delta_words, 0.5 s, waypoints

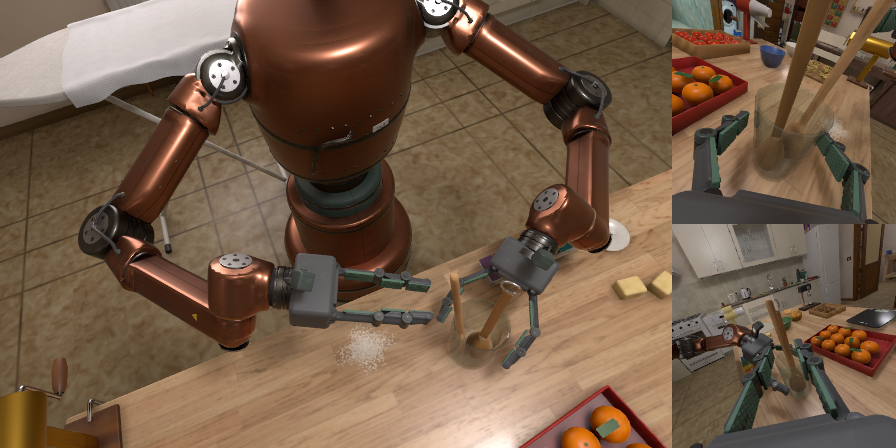R 56 580 244, 98 19 -7, -7 0 -100, 38. L 162 729 232, -60 41 -68, -75 0 66, 114. Camera 1571, -9 83 55, 99 11 0

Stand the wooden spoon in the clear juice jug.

R left 86 up 17 away 6 tipaway 0 L right 44 up 27 away 49 tipaway 0 open 6
